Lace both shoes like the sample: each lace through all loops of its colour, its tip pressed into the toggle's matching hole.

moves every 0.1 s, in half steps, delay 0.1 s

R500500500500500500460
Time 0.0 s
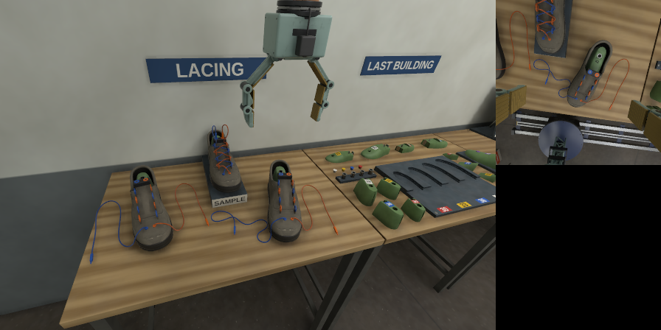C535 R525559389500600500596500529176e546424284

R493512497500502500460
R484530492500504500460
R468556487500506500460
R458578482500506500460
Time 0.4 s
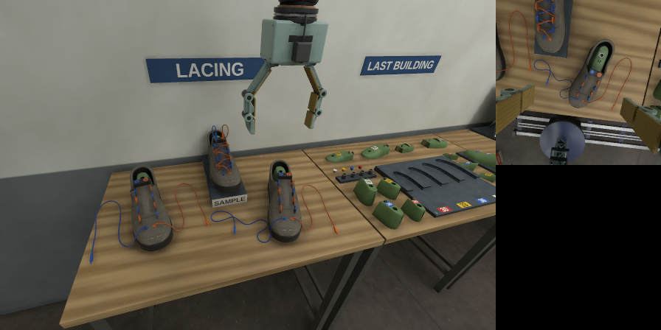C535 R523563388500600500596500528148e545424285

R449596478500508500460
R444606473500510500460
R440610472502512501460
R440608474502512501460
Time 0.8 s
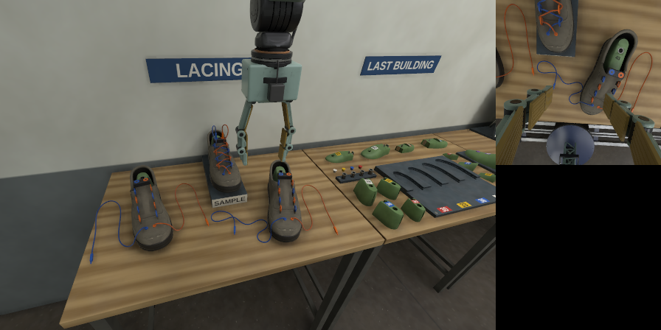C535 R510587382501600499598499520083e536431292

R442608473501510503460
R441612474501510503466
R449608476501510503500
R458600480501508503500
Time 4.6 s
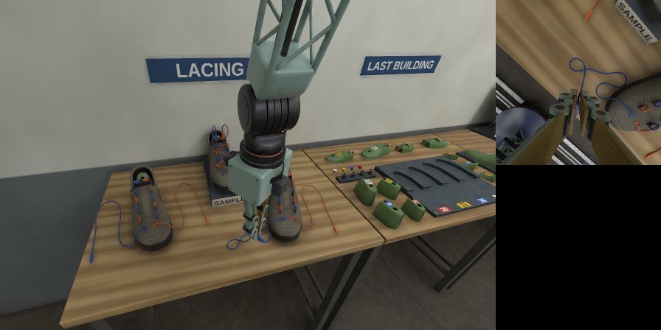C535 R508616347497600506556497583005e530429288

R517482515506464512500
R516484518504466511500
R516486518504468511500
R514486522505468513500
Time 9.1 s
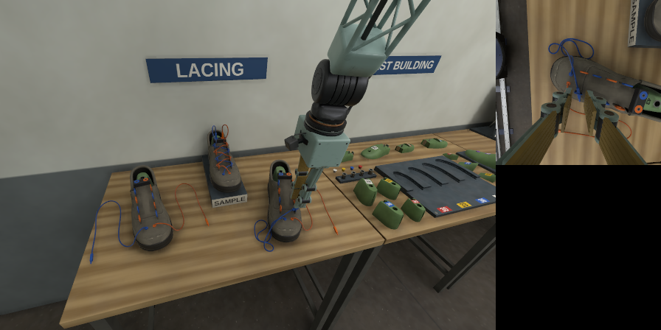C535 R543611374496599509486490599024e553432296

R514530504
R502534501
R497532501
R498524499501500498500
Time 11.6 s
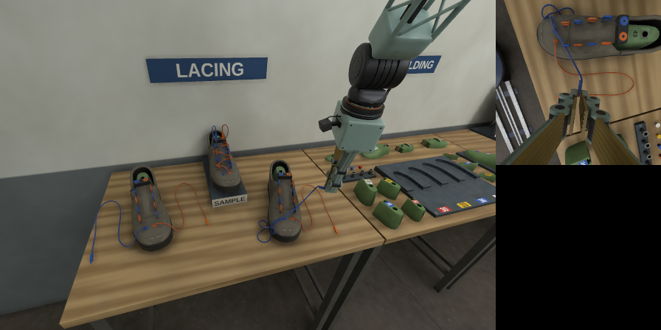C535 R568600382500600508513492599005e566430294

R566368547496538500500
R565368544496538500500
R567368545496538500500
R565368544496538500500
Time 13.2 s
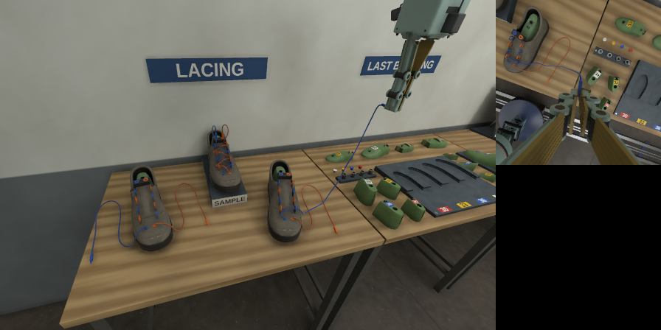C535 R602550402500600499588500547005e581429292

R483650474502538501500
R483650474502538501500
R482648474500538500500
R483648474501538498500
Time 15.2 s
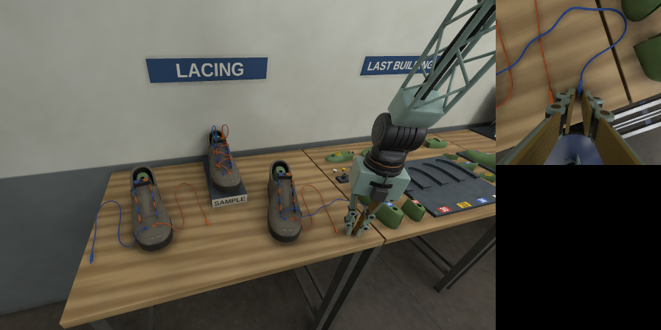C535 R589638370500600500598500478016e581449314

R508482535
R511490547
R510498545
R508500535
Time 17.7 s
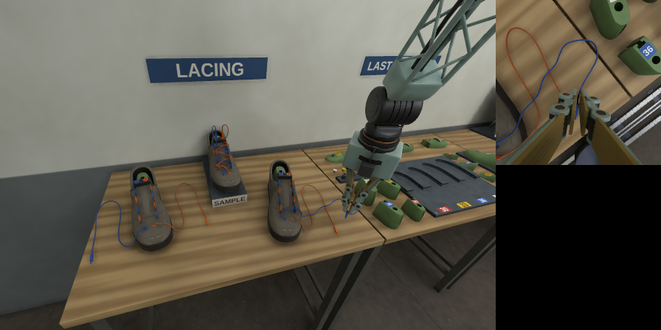C535 R584623380505600509584501445005e575442308

R468464494507544494500
R465468494508542493500
R465470494508540493500
R465470494506538492500
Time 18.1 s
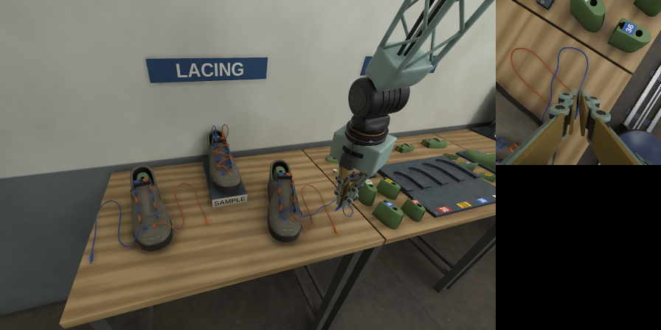C535 R576615379513598513560503420005e565435300

R461470493504542491500
R458470491504544491500
R453470491505544489500
R448468489504550486500
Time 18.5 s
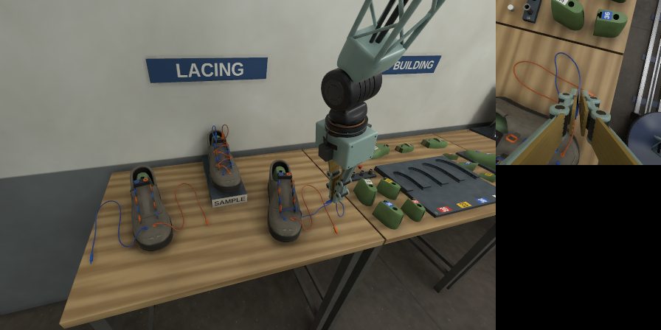C535 R569609377522597512536503407005e557433297

R437464488503556484500
R430470489501560483500
R426482493501558485500
R427502501497550488500
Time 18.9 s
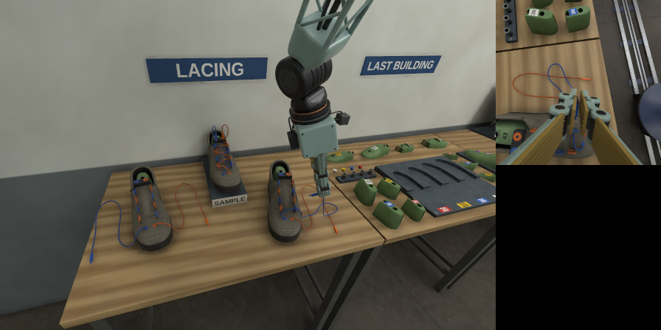C535 R555602375536593503496505400005e543433296

R434522509497536492500
R445536514498524495500
R456538513499516497500
R469528510501508498500
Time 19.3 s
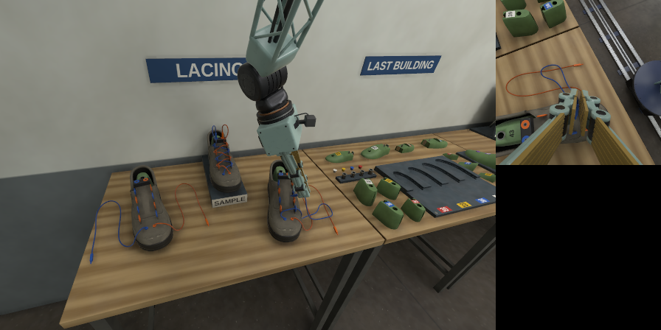C535 R542606376542591492472504404005e531443304

hold
R497502501501500503500
hold
hold
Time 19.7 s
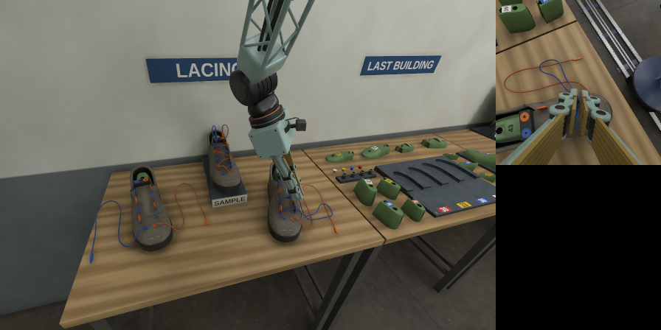C535 R539609377542590491470505405005e528447307

hold
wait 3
R498502499
R493508501500502500500
R486516502503502499500
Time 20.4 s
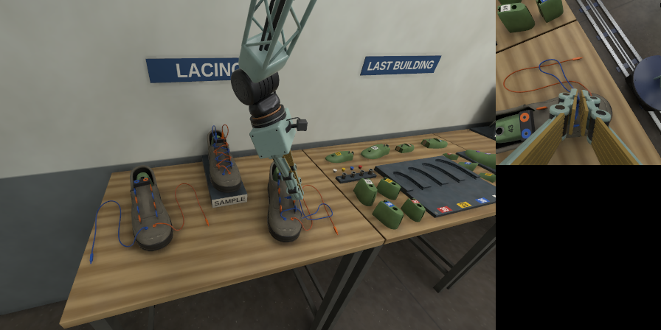C535 R539609377541591491470504405005e529446307

R482518505502502501500
R482516505
R481514507503500504500
R480512506504500506500
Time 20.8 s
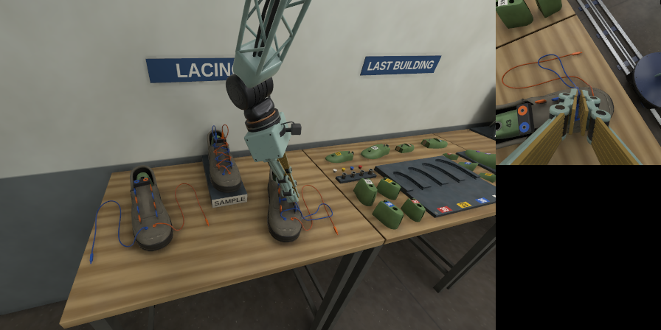C535 R536613378541591491469505405005e526449310

R485508504505500513500
R492508503507500519500
R499508502508500526500
R500506500510500531500
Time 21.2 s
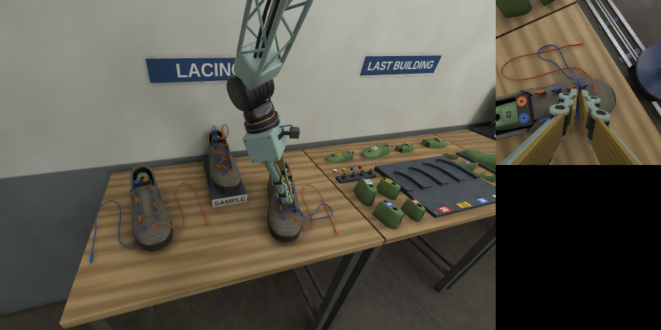C535 R533615379535593494468506405005e527448309

R503506499511500534500
R504504500509500528500
R503504499505500518500
R502500501501500507510
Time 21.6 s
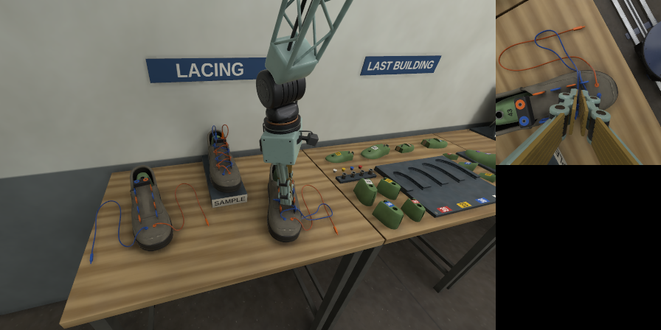C535 R533616379515599501467506406005e538442305

R500500500499500502505
R500500500500500500500
R500500500
R500496500500498500500
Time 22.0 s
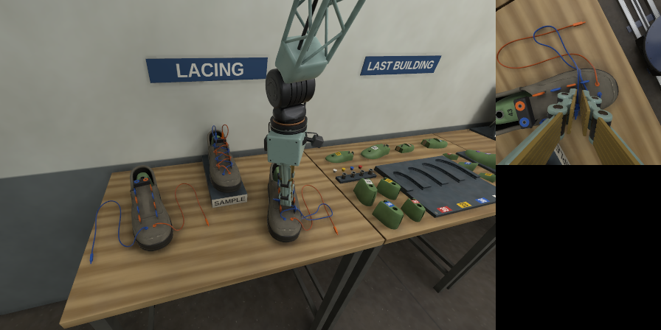C535 R533616379511599502467505406011e540441304

R500480500501490503500
R501462498505482504513
R494456499506476505500
R481466502506472507500
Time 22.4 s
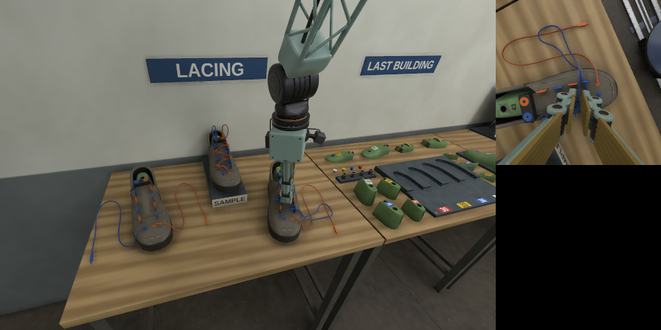C535 R533612379510599504474506404011e541438301

R463482507505468509500
R452494508505470509500
R456512508504476506500
R471524504502484505500
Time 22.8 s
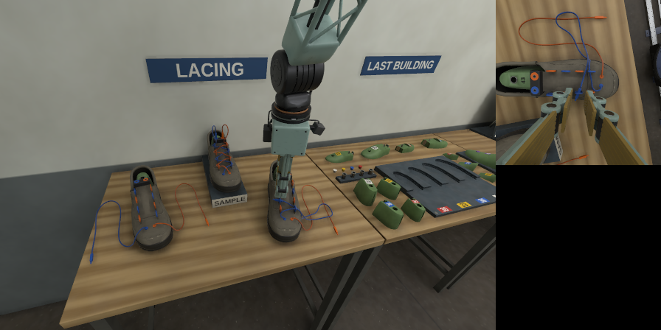C535 R525608380502599510497510401024e540434297

R488532503500492504500
R497536501
R503534499
R503528499
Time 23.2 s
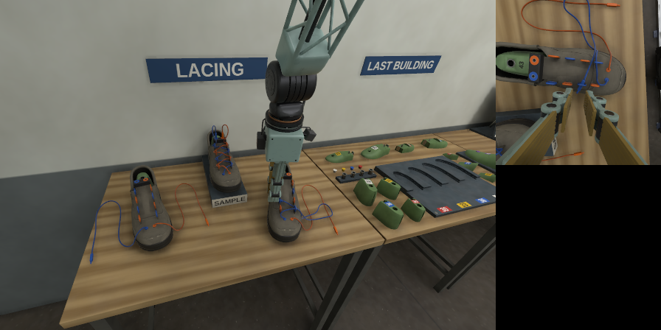C535 R523615380500600510502510401024e539438301

R503514499
hold
hold
R500500500
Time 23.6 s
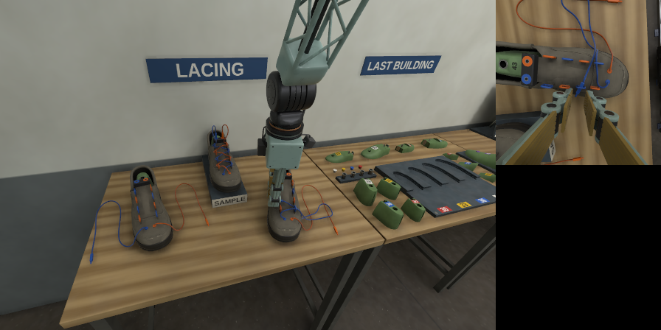C535 R523617380500599510502510401024e539439302

R500502500500500500476
hold
hold
hold
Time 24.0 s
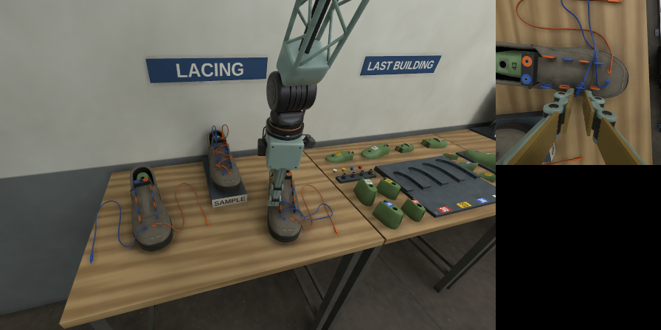C535 R523617380500599510502510401012e539439302

hold
hold
R496500500
R479498499
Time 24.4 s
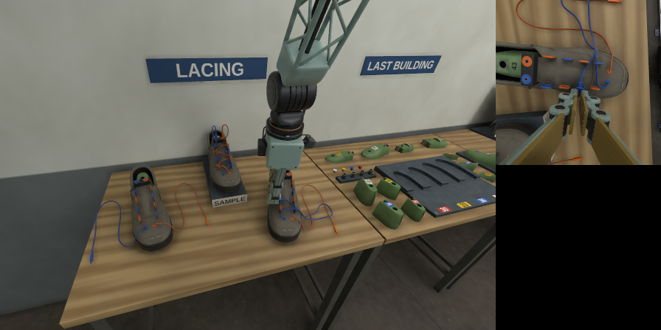C535 R523617380500599510502510401005e539439302

R458496500
R445490498500498500500
R443482499500494500500
R440460500499486502500
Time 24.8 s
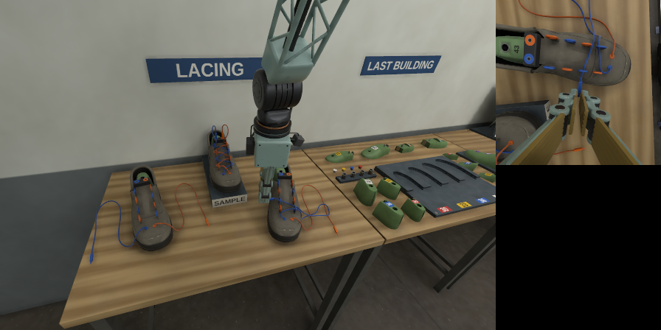C535 R514616380500599510503510401005e535439302

R437438501497480501500
R431408501496470500500
R421386503496462500500
R415372502495458502500
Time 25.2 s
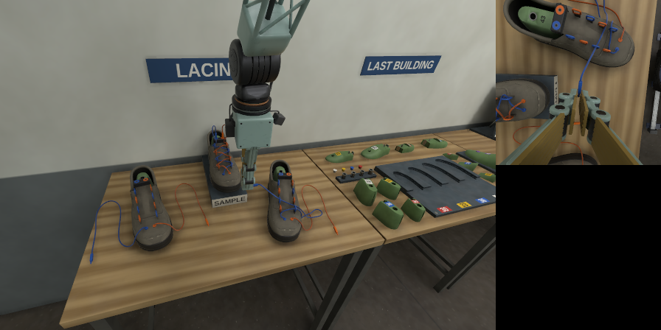C535 R500600380499600509521509403005e530435295

R412368503493456501500
R414368504494456499500
R414370504494456499500
R412368503496456500500
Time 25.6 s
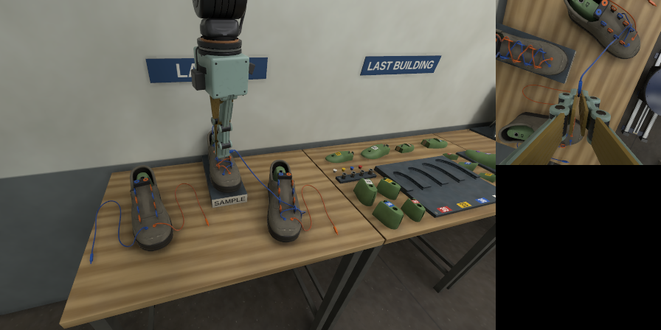C535 R480569381498600505554505416005e524428283

R412370503496456500500
R417376503495458497500
R425388504495460497500
R437410503496466498500
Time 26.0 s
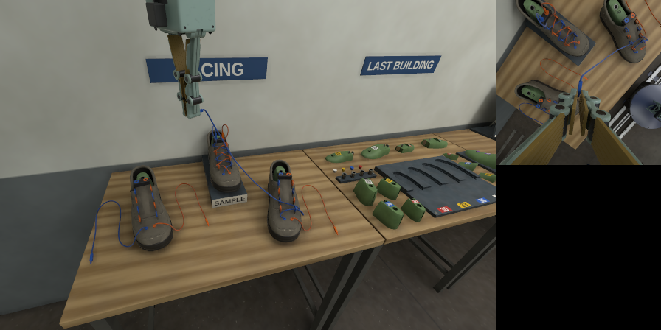C535 R464545381499600502575502434005e520427279

R453438502497474501500
R475484497497476501500
R493532492497476501500
R506578487499472502500
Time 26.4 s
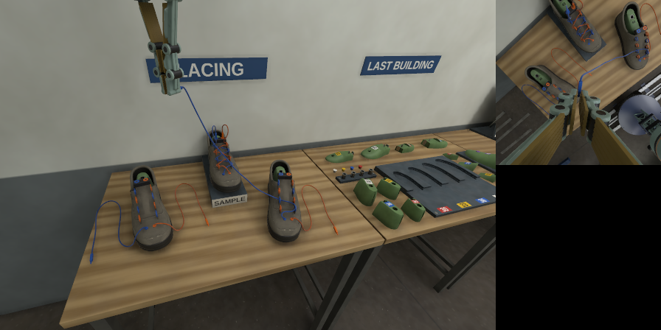C535 R456535380500600500587500451005e514429280

R515606483502468501500
R522632477502462501500
R525646474500458500500
R525654474500456500500
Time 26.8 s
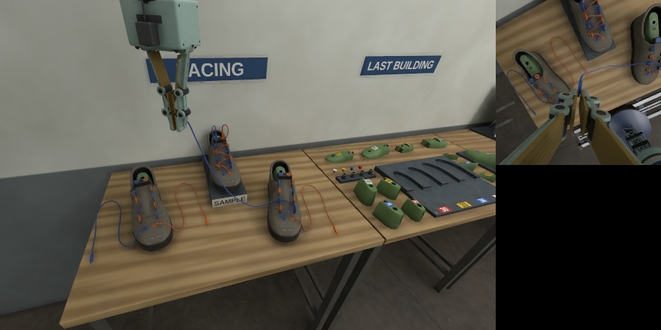C535 R459559376500600500597500474005e514430281

R524652474500456500500
R524650472502456501500
R524652472502456501500
R524650474502456501500
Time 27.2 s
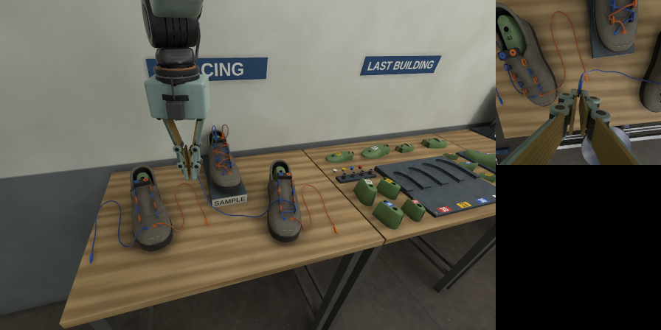C535 R465592371500600499600500507005e511436288

R524648474502458501500
R524632469502464501500
R524610463502472501500
R524578458502480501500
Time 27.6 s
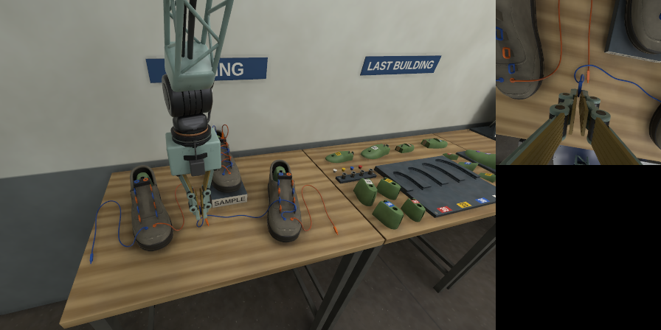C535 R469623364500600500593501536005e507446298

R526558455500488500500
R528542447
R527534444499498497500
R524526449
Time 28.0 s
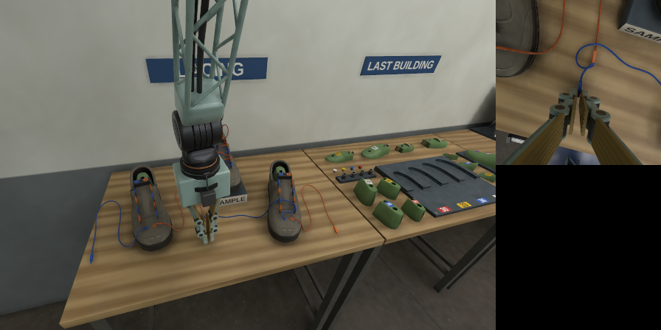C535 R475635354499600500590500543005e506449301

R519520460498500499510
R511512477498500499508
hold
hold
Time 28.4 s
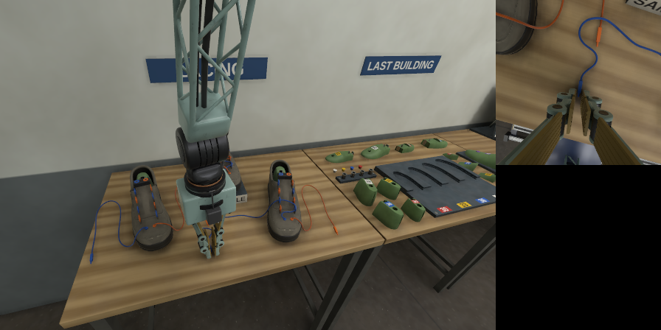C535 R479639347500600501590500543014e505449300

R499498502498500499520
R497490505
R493480514
R485482531
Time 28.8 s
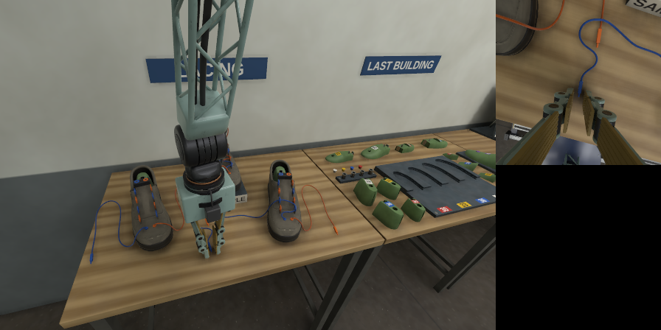C535 R478636348500600500590500543033e505448299

R479490543
R480498542
R485498531
R492500516
